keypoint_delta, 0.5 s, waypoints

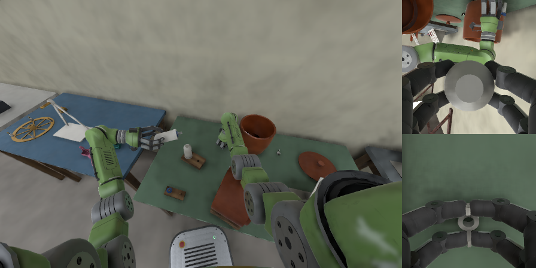R 158 778 545, -1 100 0, -76 0 -65, 0, tips 18 -8 130, 18 7 130, -18 7 130, -18 -8 130. L -191 508 399, 95 27 17, -21 10 97, 29, tips 18 23 145, 18 -23 145, -18 -24 146, -18 23 145. Base. Head -10 50. Camera 800, 0 77 64, 100 0 0

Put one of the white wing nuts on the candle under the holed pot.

R509437481438496489440487489t500517486i500472475m500471475r500529474 L497559484502501486496504515t498469486i504543478m504548467r504454470 B500500500
